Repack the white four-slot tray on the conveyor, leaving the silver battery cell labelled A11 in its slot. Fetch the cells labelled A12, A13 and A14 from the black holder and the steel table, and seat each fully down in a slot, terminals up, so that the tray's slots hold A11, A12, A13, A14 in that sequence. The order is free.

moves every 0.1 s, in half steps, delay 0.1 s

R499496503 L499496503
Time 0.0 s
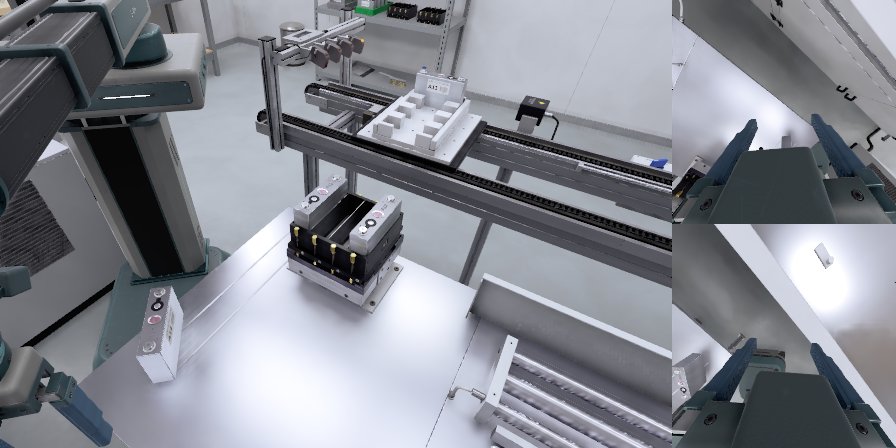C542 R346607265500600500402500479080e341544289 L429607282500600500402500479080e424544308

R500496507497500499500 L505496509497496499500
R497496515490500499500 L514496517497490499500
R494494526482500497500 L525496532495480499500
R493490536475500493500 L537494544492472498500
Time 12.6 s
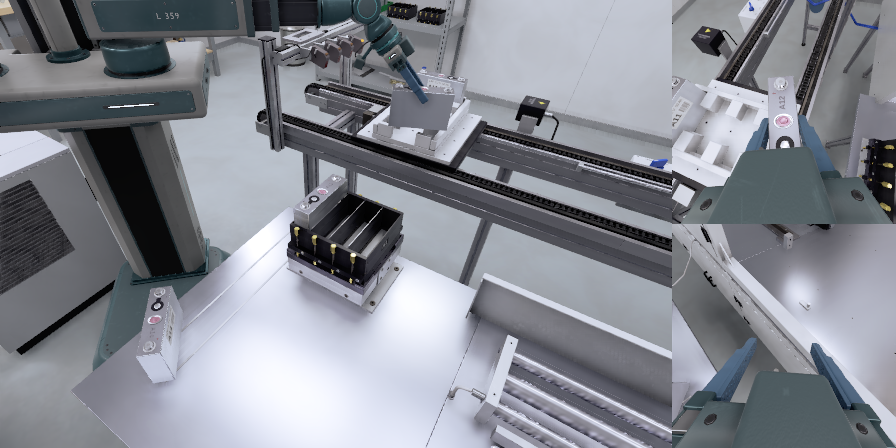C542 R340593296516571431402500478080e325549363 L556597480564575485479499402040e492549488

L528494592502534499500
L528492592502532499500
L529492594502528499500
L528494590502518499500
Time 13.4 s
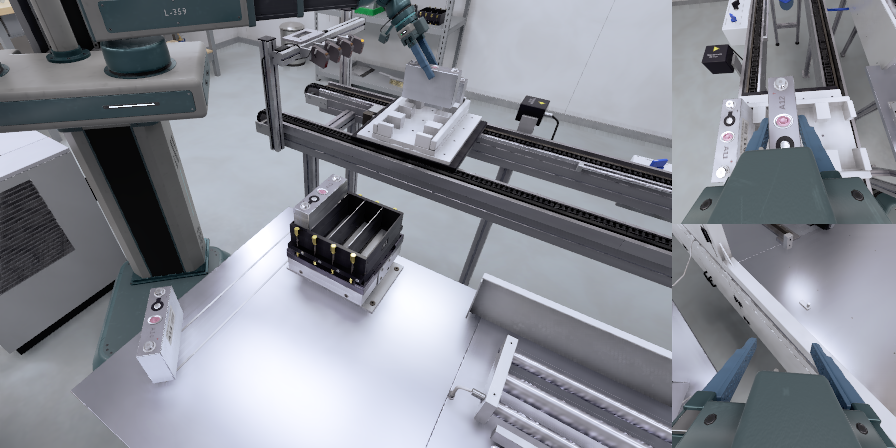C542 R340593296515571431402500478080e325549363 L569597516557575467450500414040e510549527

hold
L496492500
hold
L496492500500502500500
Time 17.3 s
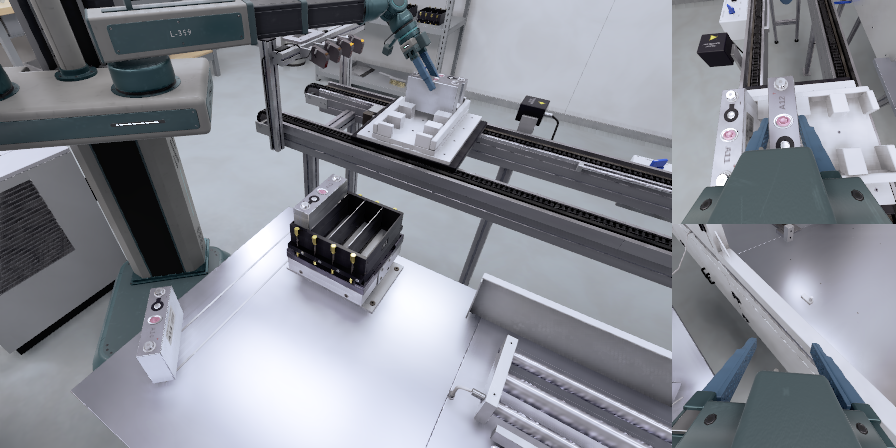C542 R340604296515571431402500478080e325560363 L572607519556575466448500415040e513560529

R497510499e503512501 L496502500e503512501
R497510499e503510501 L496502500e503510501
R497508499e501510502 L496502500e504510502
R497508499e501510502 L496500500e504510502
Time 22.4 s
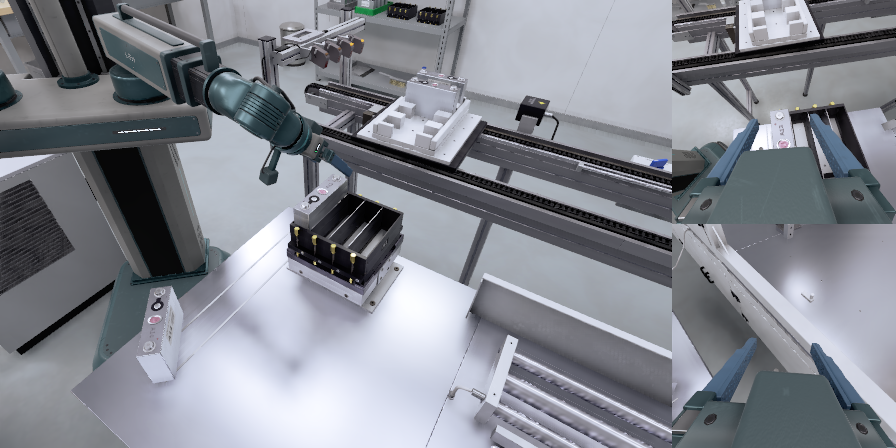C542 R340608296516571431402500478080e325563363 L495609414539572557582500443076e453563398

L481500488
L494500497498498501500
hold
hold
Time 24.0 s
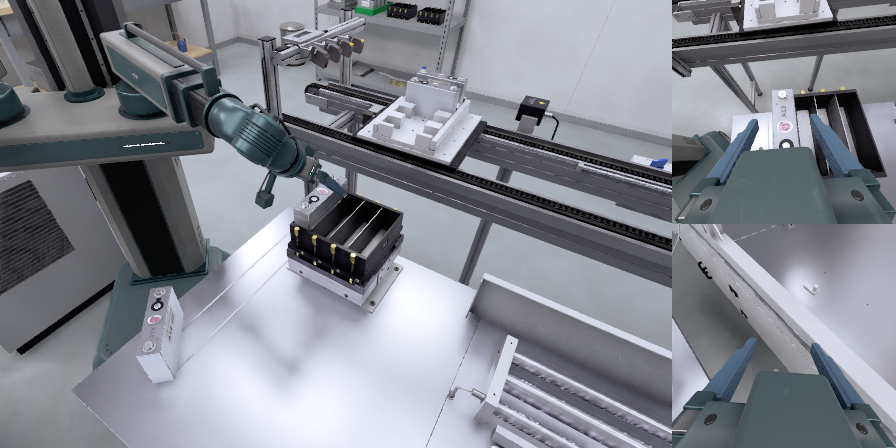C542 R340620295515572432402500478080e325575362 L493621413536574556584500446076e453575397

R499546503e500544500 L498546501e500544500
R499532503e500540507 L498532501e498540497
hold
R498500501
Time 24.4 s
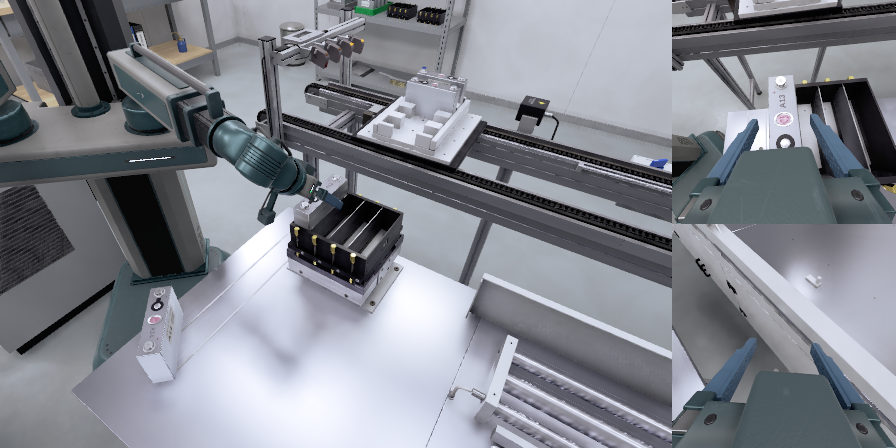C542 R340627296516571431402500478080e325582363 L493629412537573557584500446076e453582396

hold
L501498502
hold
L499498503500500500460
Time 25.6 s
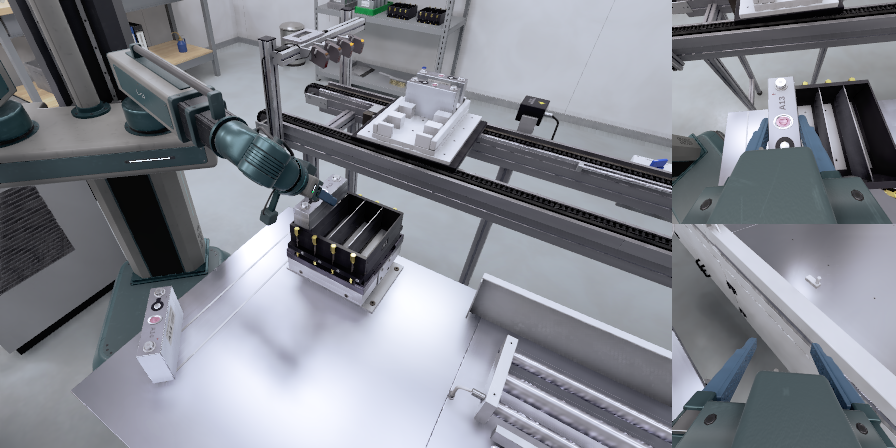C542 R340627296516571431402500478080e325582363 L493628413536573558584500446040e453582396

L498498501500500500500
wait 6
L498496501
R498490501e500492500 L498488501e499492498
R498476501e500478500 L498474501e499478498
R499458503e501464502 L498456501e499464498
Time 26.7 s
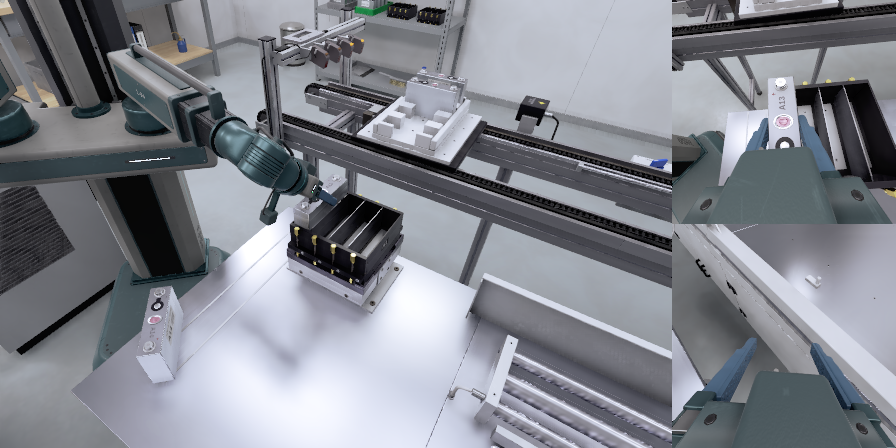C542 R340626295515571431402500478080e325580363 L493627413536573557584500446040e453580397

R498446504e500456504 L497442502e497456495
R497438502e500454507 L496428500e494454490
R498440501e499454505 L497432499e494454490
R498444501e499456503 L497438499e497456495
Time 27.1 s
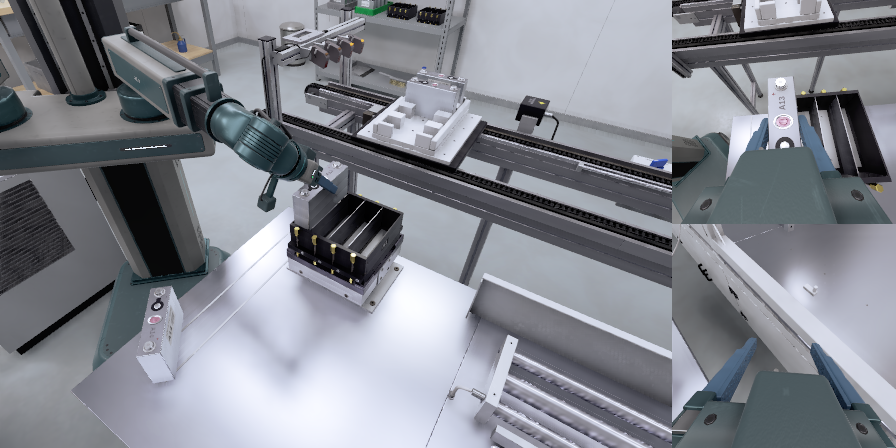C542 R340615296516569430402500478080e325570364 L493616413537571559584500446040e453570395

R498448501e500456500 L498442501e499456498
R497446502e500456500 L497442502e499456498
R497448502e500456500 L497444502e499456498
R498450504e500456500 L498444501e499456498
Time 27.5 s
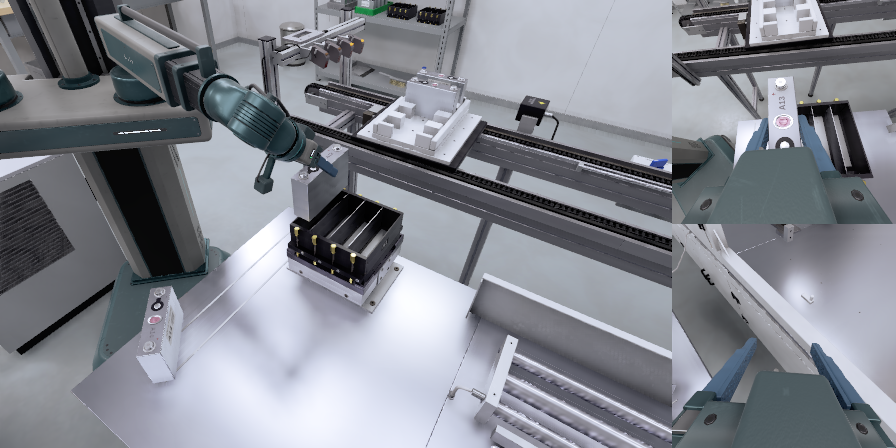C542 R340605295516569430402500478080e325560364 L493607413537572559584500446040e453560396

R499456503e501456495 L498452501497500502500e500456500
R498470501e501468495 L497464499e501468502
Re501486497
hold
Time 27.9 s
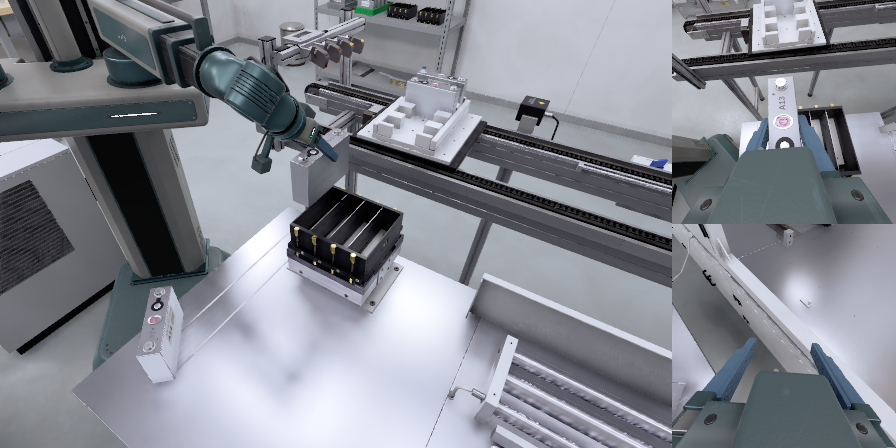C542 R340598295515571431402500478080e325553363 L493599413536573558584500446040e453553396

L497496502
hold
hold
L509492508500506500500
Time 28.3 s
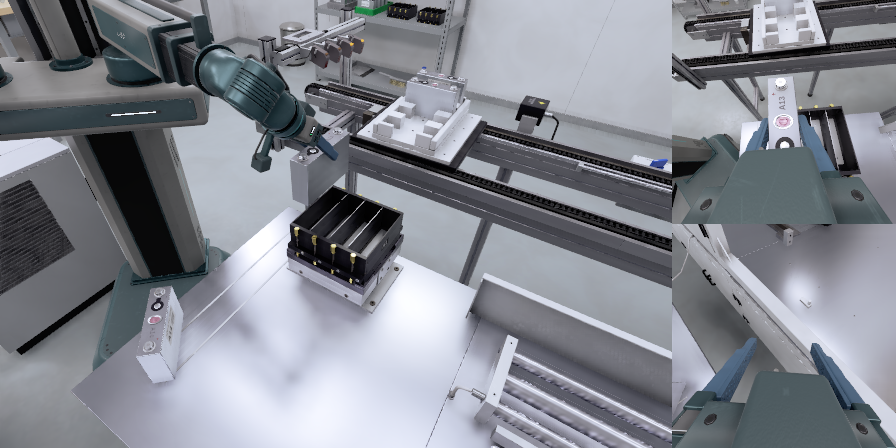C542 R340598295515571431402500478080e325553363 L493599413536573558584500446040e453553396

L527492519500514500500
L544492532499524498500
L553494541500530500500
L562494548500534500500
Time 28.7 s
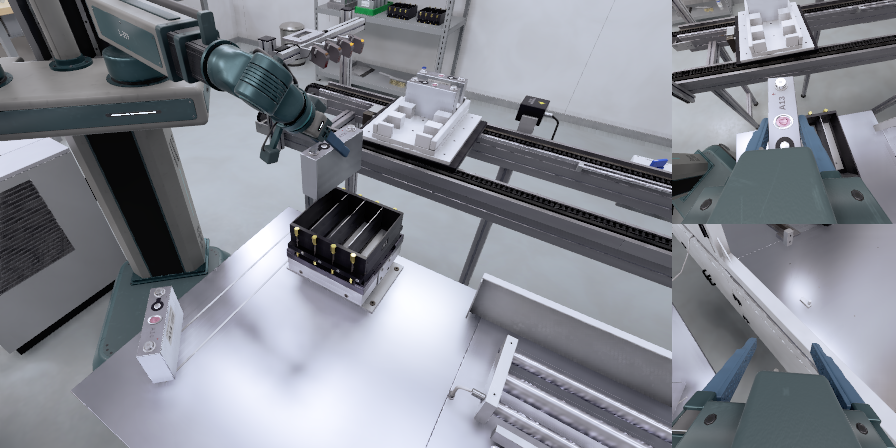C542 R340598295516571431402500478080e325553363 L503599419546573551575500434040e455553405

L567494552500536500500
L567492556500536500500
L566492559500536500500
L565492562500536500500
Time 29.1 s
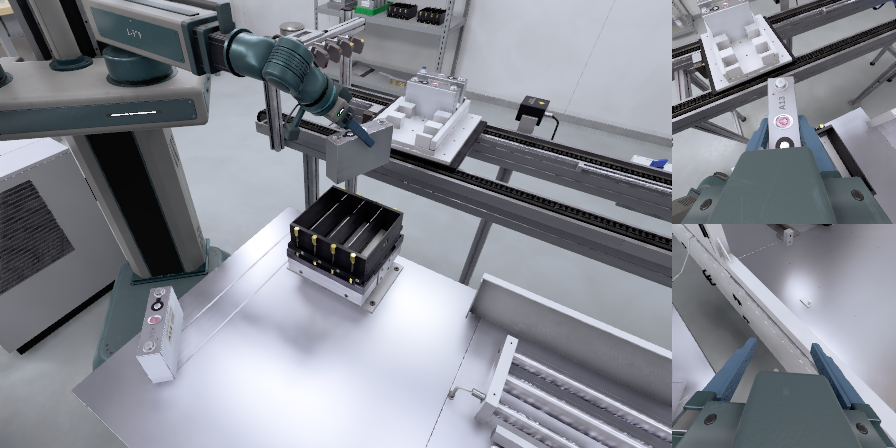C542 R340598295516571431402500478080e325553363 L518599431558573537554500416040e460553422

L565492564500536500500
L562492568500536500500
L559492570500536500500
L553492573502536499500
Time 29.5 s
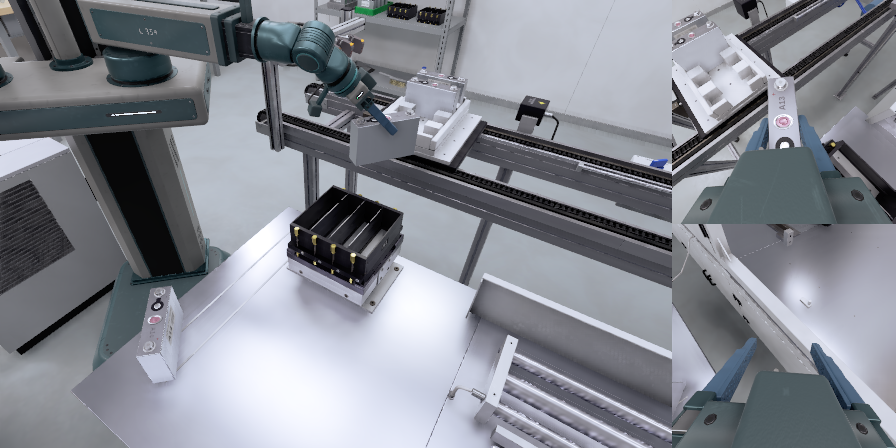C542 R340598295516571431402500478080e325553363 L532599445565573520530500404040e467553441

L552492574502536499500
L548492576500536500500
L544492576500534500500
L538492578502534499500
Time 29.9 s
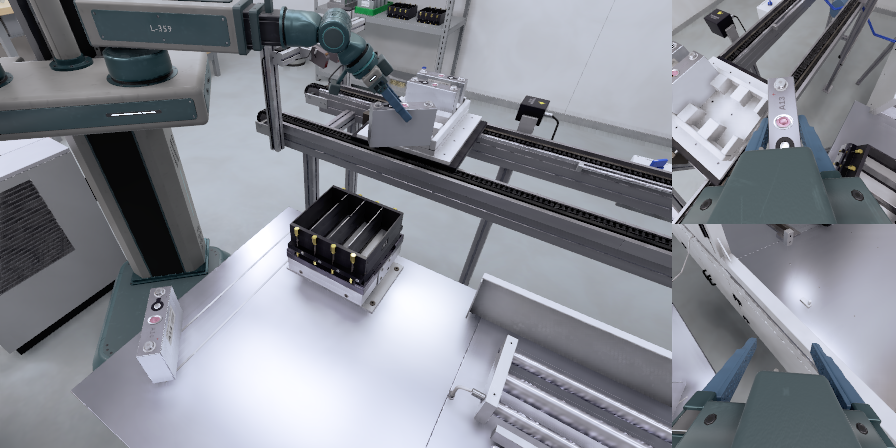C542 R340598296516571431402500478080e325553363 L543600461568573501503499400040e475553462

L534492575503536501500
L529492571503536501500
L525492568502534499500
L523492568502534499500
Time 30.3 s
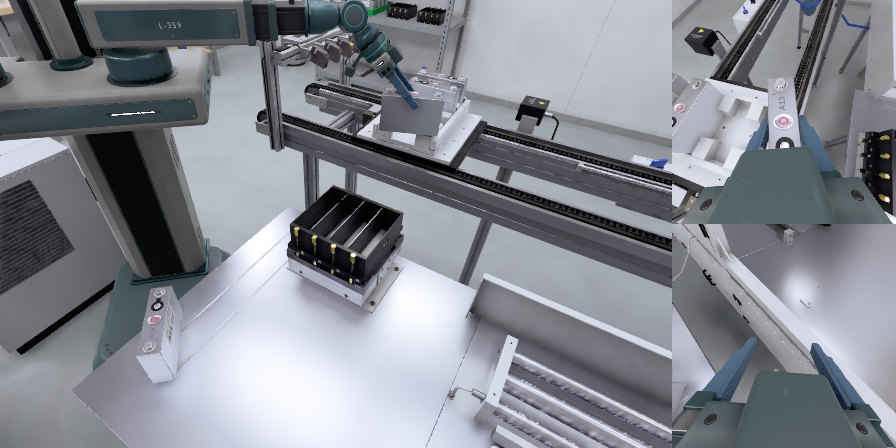C542 R340598296515571431402500478080e325553363 L551599477566573483476499403040e484553483

L521494564502534499500
L519494561503534501500
L519492561502532499500
L524492562502522499500
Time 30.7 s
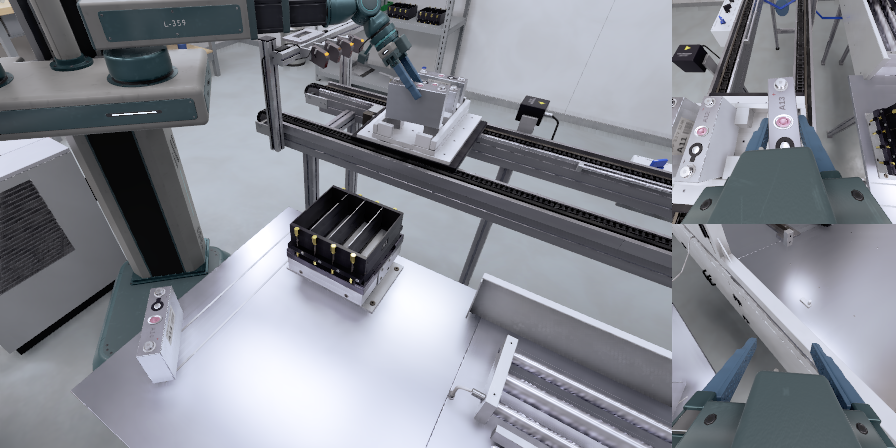C542 R340598296516571431402500478080e325553363 L556599490560573467452500413040e494553503

L527492563
L523494552
L515492538
L506492519
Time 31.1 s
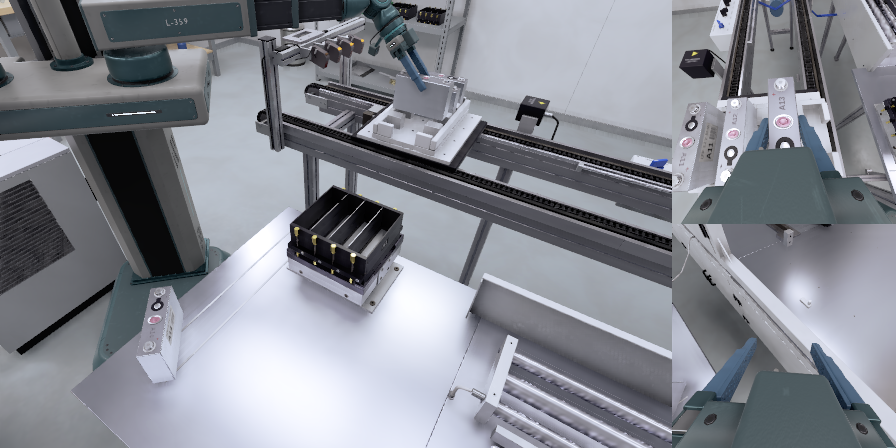C542 R340598296515571431402500478080e325553363 L561600501559573465448501414040e500553513

hold
hold
hold
hold
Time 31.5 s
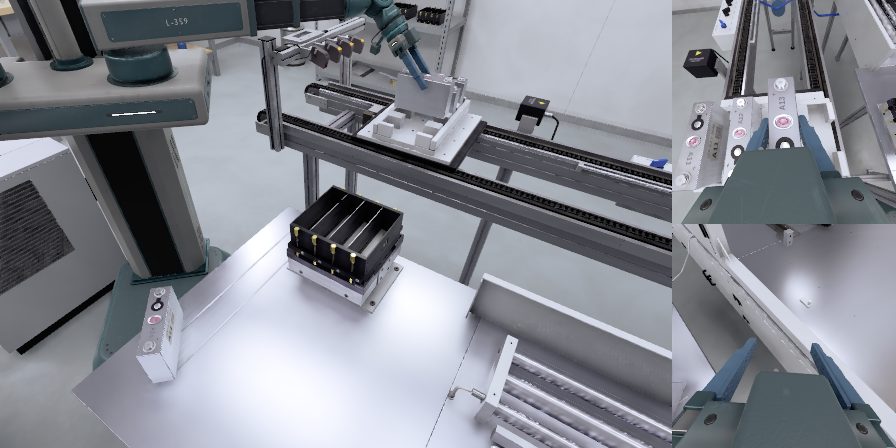C542 R340598296515571431402500478080e325553363 L562600502559573465449501414040e501553514

R498500501 L496494500498500501500
R498502501
L497496502
R497504499 L497496502
R497506499 L497498502
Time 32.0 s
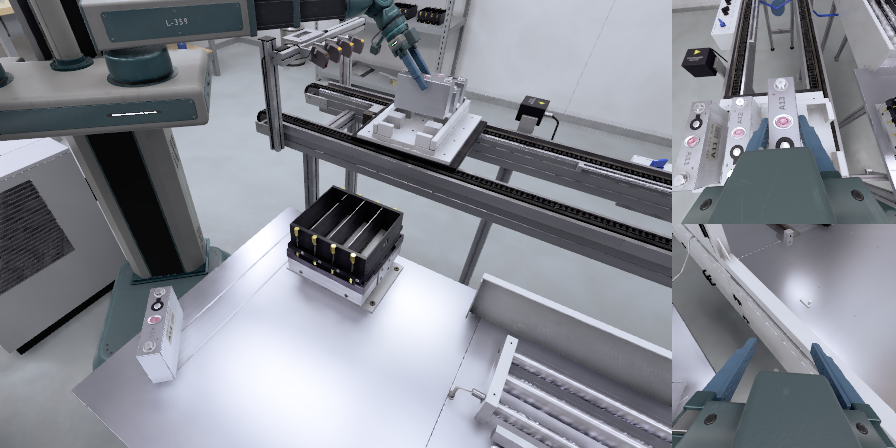C542 R340598296515571431402500478080e325554363 L562600502558573465449500414040e501554514

R497508499 L496498500
R496508500e500508500 L496500500e498508501
R496508500e500510500 L496500500e503510501
R497508499e500510500 L496502500e503510501
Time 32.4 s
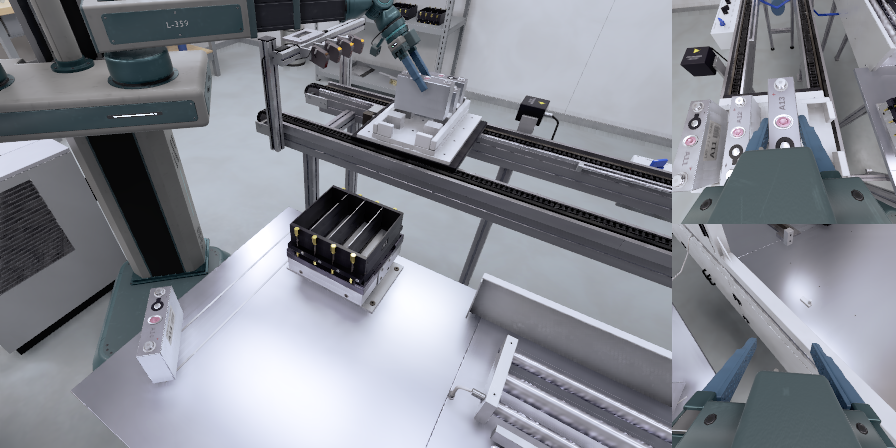C542 R340599296515571431402500478080e325555363 L562601502559573465449500414040e501555514

R497508499e500508500 L496500500e503508501
R497508499e500510500 L496500500e499510503
R496512500e500512500 L497502502e503512501
R497498499e500500500 L496490500e497500502
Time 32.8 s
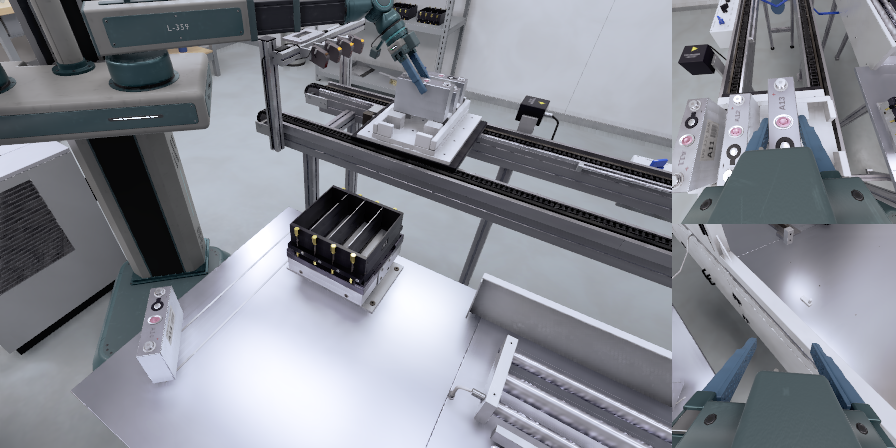C542 R340601296516571431402500478080e325557363 L562602502559573465449500414040e501557514

Re500494500 Le499494498
R500496500500500500500 L497490499
R496502500
hold
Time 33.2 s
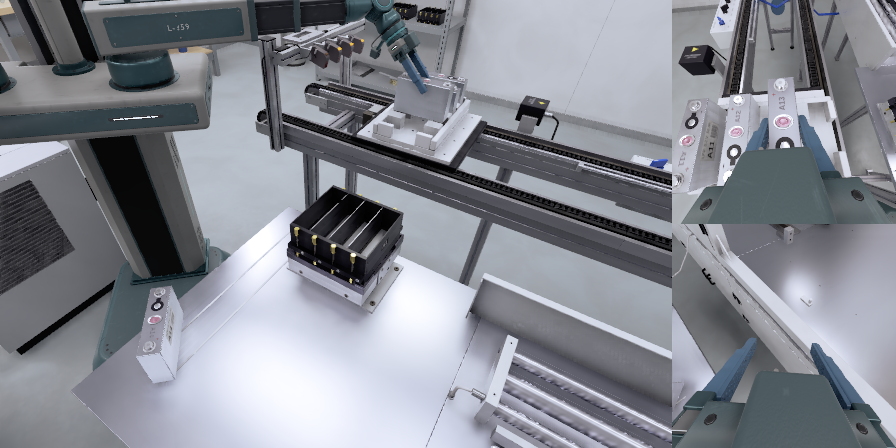C542 R340601296515571431402500478080e325556362 L562602502559573465449500414040e501556514

hold
R497496499 L497490502
R497492499 L497486502
R497490499 L496484500
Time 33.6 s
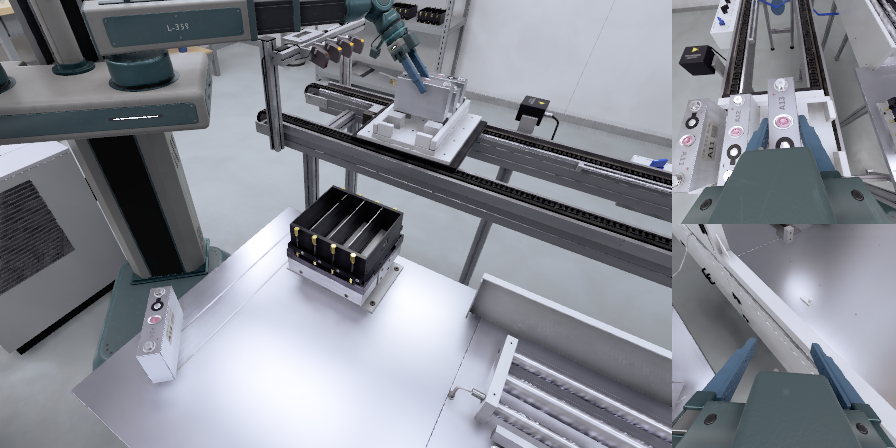C542 R340600296515571431402500478080e325555362 L562601502558573465449500414040e501555514

hold
hold
hold
L499494503
L502494503
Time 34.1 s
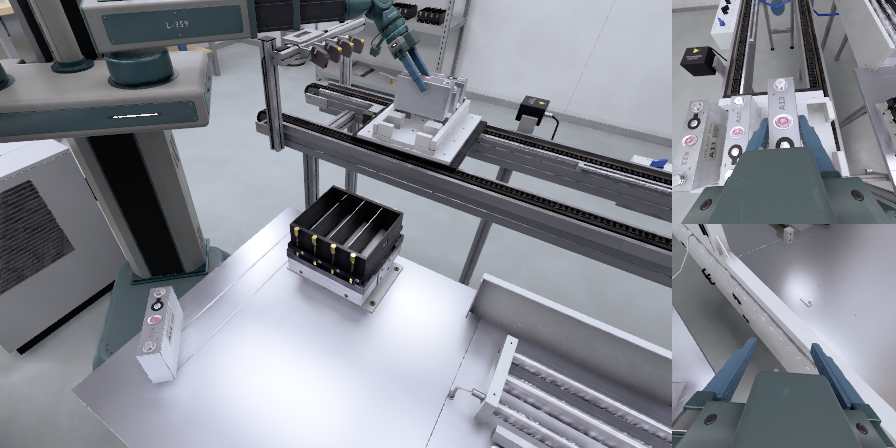C542 R340599296515571431402500478080e325555362 L562601502558573465449500414040e501555514

hold
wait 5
R497502502
L497496502
R497504499
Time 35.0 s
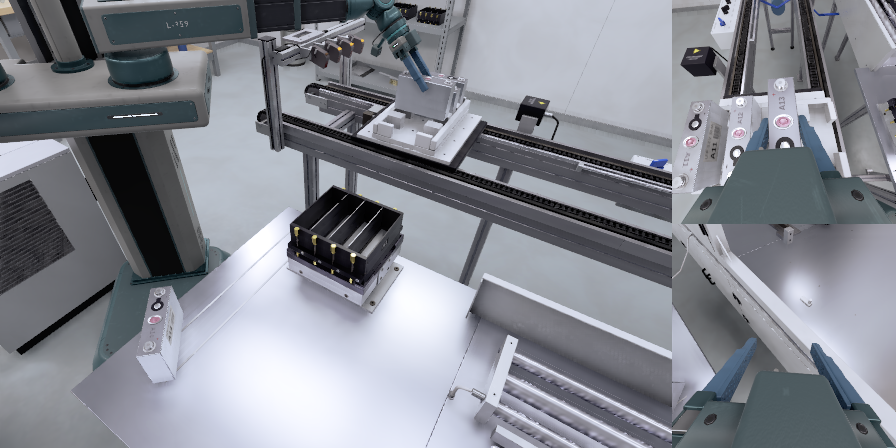C542 R340599296515571432402500478080e325555362 L563601502558573465449500414040e502555514

R497504499 L496498500
R497504499 L496498500
R497506499 L496500500
R497506499 L496500500
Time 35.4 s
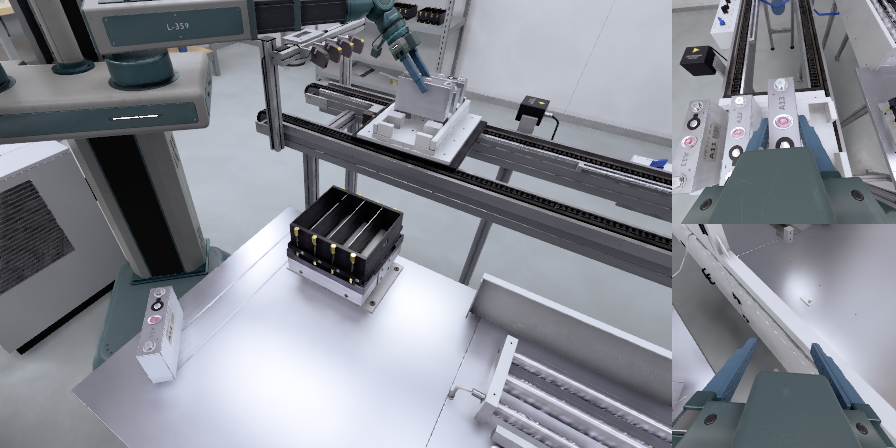C542 R340600296515571431402500478080e325556362 L563602502558573465449500414040e502556514

R497508499 L496500500
R497508502 L496500500
R497508502e499510503 L497502502e499510503
R497508499e499512503 L497502502e503512501
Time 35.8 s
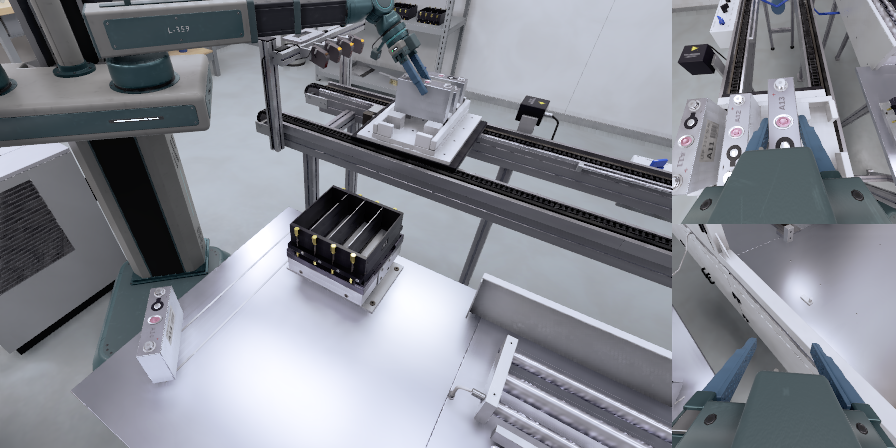C542 R340602296515571431402500478080e325558363 L562604502559573465449500414040e502558514

R497508499e500512500 L496502500e499512503
R497510499e501512502 L496502500e498512501
R497510499e501512502 L496504500e499512503
R497510499e501512502 L497504502e499512503
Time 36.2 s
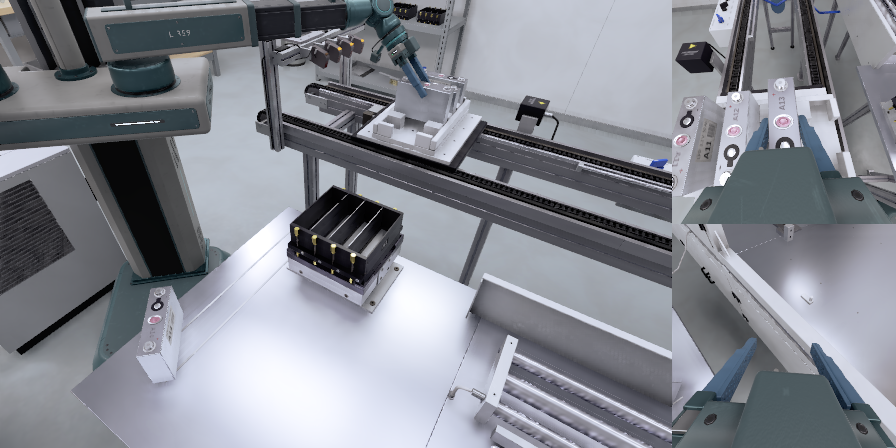C542 R340604296515571431402500478080e325560362 L562606502559573465449500414040e502560514

R497510499e499512503 L496504500e499512503
R497510502e499512503 L496504500e498512501
R497510502e499512503 L497504499e498512501
R497510499e501512502 L498504501e499512503
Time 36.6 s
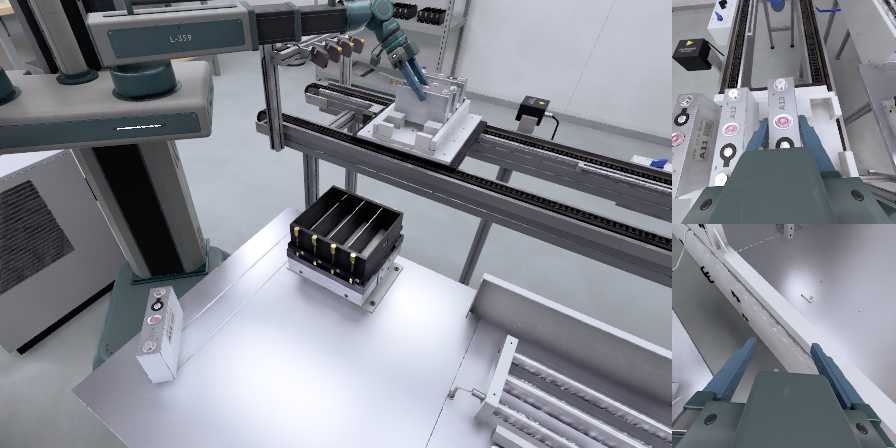C542 R340606296515571431402500478080e325562363 L562608502558573465449500414040e502562514

R497510499e500512500 L496504500e503512501
R497510499e501512502 L496502500e502512499
R497508499e501510502 L496502500e503510501
R497508499e501510502 L497502502e503510501
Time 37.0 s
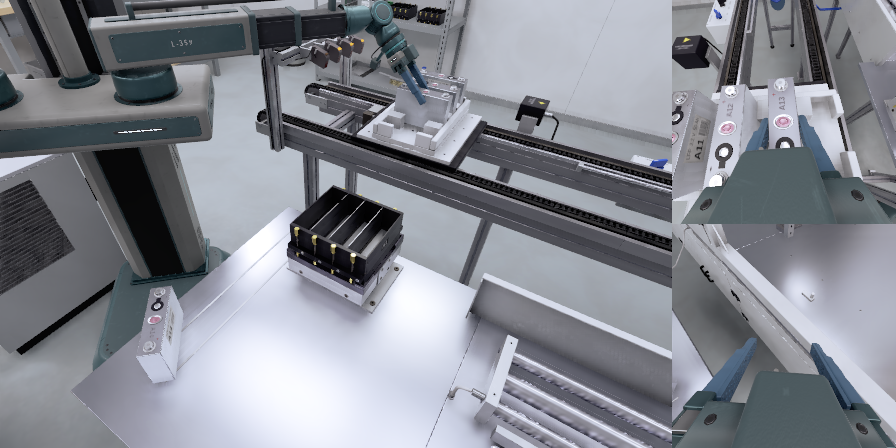C542 R340609296515571431402500478080e325564362 L563610502559573465449500414040e502564514

R498508501e501510502 L496502500e503510501
R498508501e501510502 L496500500e503510501
R497506499e501510502 L496502500e499510503
R497508499e500510500 L496504500e505510501
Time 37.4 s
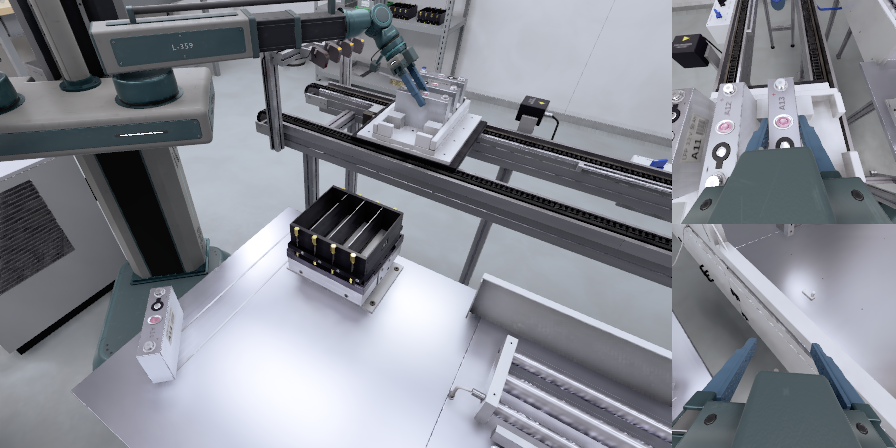C542 R340610296515571431402500478080e325566362 L563611502559573465449500414040e502566514

R498496501e500498500 L496490500500500500500e498498501
R501492502e500494500 Le499494498
Re500496500
hold
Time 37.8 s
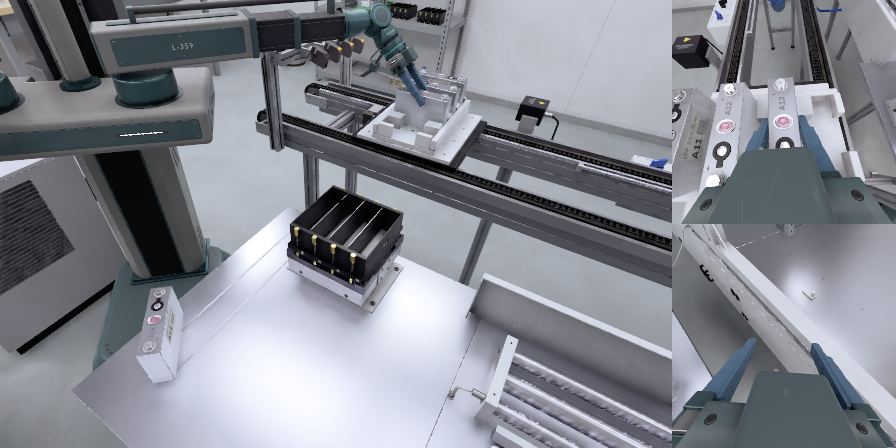C542 R340610296515571431402500478080e325565363 L563611502559572465449500414040e501565514

hold
L498498501500500500520
hold
hold
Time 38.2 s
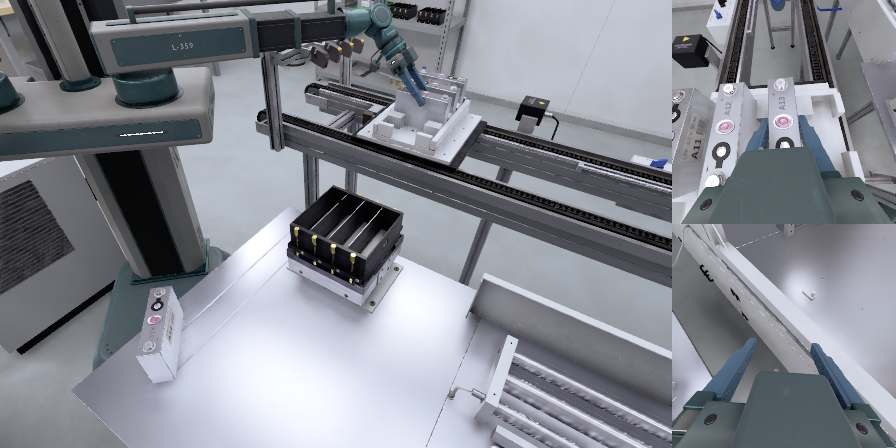C542 R340610296515571431402500478080e325566363 L563611502559572465449500414040e502566514

hold
hold
hold
hold
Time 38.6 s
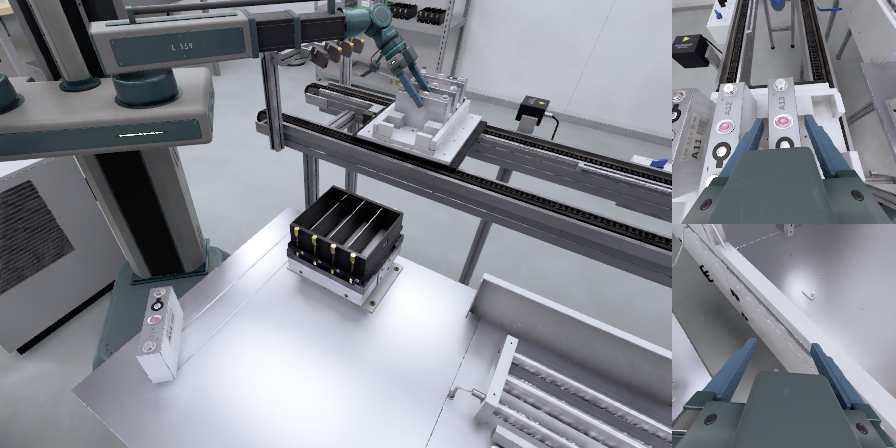C542 R340610296515571431402500478080e325566363 L562611502559572465449500414060e502566514

hold
L498476501493500488500
L497454499487500477500
L495442496484500472500
L492442486484500472500
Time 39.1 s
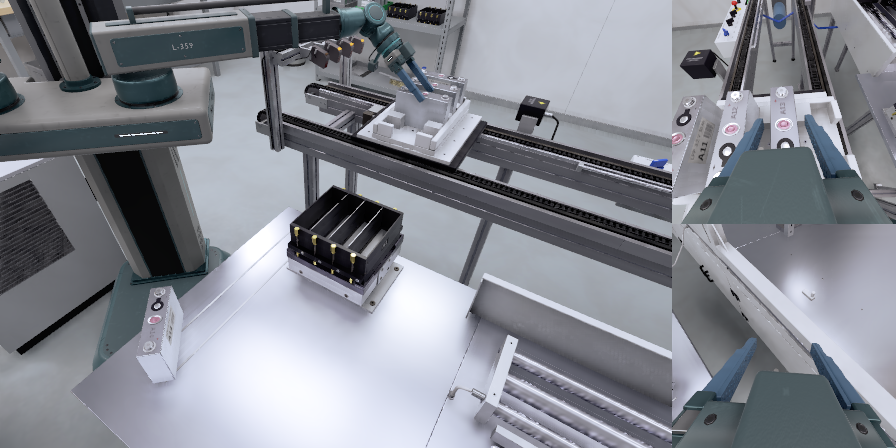C542 R340610296515571431402500478080e325566363 L562604502568561459449500414060e496566517

L478460453490506483500
L461482416496514493500
L453494398499518498500
L452498396500518500500
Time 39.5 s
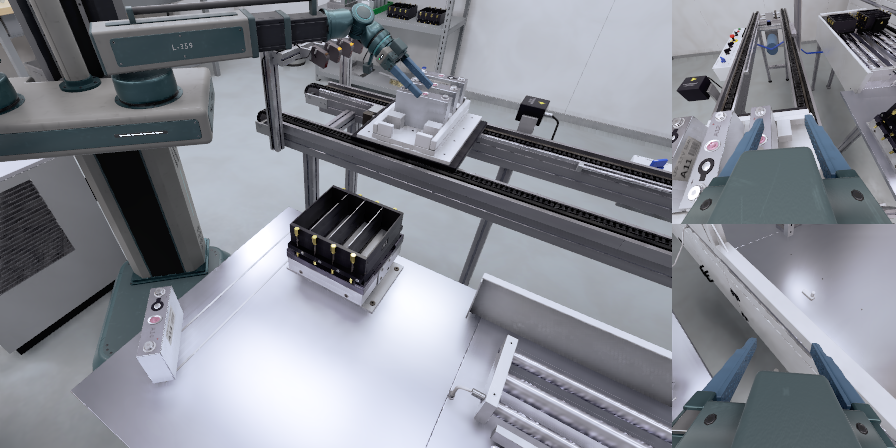C542 R340610296515571431402500478080e325566363 L556599487569554451442500419060e489566508

L452498396500518500500
L454498395501518502500
L455502397502518503500
L457508398503516505500
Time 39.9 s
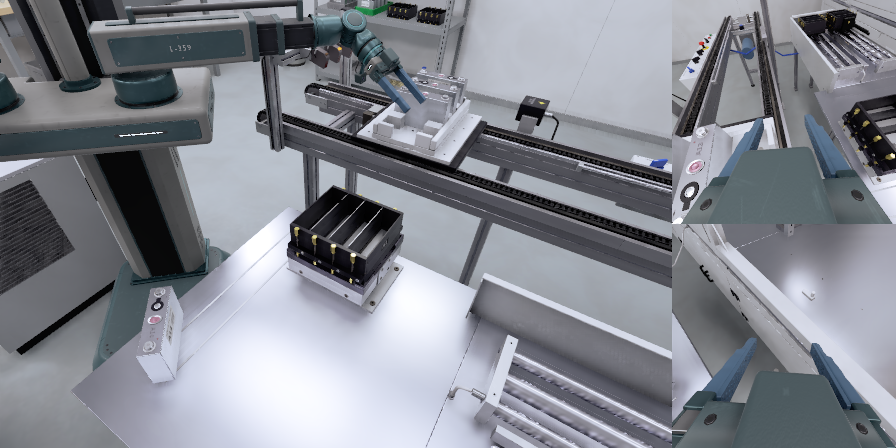C542 R340610296515571431402500478080e325566363 L546600464561555443432500427060e483566493

L458514399507514508500
L457518400509514508500
L457520400510514510500
L456522403510512510500
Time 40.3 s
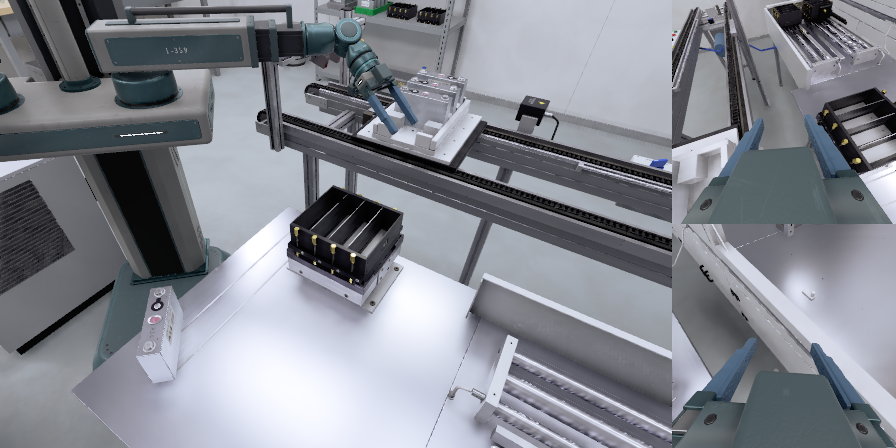C542 R340610296515571431402500478080e325566363 L537604442552562441425500434060e479566476

L454524404512512509500
L453522405513512511500
L451522406513510511500
L447522408513510511500
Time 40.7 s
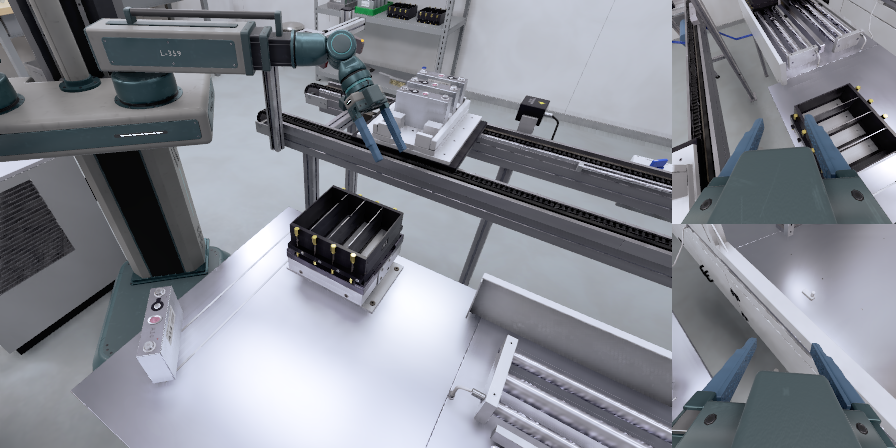C542 R340610296515571431402500478080e325566363 L527610421543571443420500440060e475566459

L443520408512510509500
L442520411512508509516
L437518414512508509500
L433518416512510509500
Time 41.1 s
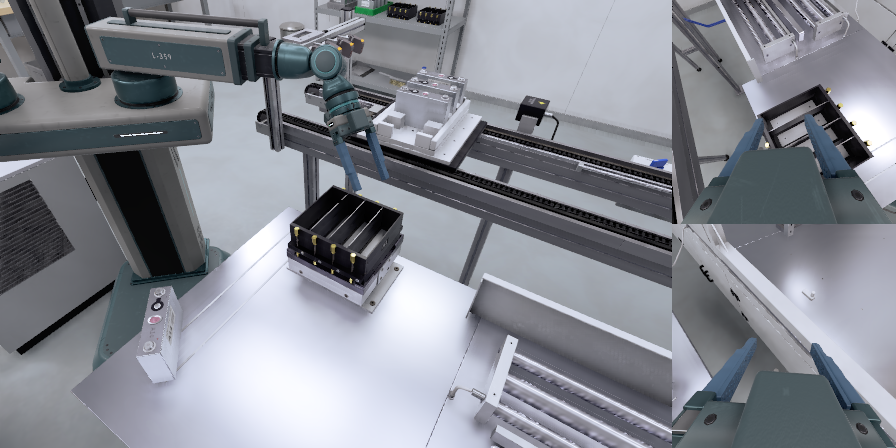C542 R340610296515571431402500478080e325566363 L515615402534578448416500445065e469566442

L428516419512510509500
L426516423512508509500
L422516427514508508500
L420514428514508508500
